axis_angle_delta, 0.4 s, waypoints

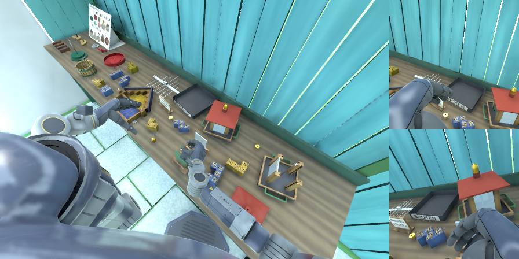R 424 175 991, 36 73 -58, 91 -42 4, 18, tips 14 30 124, 21 63 125, 4 63 125, -12 64 122, -28 72 109. L 367 344 1207, 35 -59 -73, -92 -37 -14, 96, tips 15 12 123, 21 -106 124, 4 -106 125, -13 -107 122, -28 -104 102. Base. Head 19 56. Camera 100 25 1651, 53 18 -83, 32 -95 0

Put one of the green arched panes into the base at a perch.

right position: 0.0 0.6 -0.8; gripper: 1.7; thumb: 0.0 0.0 0.0; index: 0.0 0.0 0.0; middle: 0.0 0.0 0.0; ring: 0.0 -0.1 0.0; little: 0.0 -0.7 0.0
left position: 0.0 0.0 -0.1; rotation: 0.61 -0.79 0.00 0.1
base: 0.0 0.0 0.1
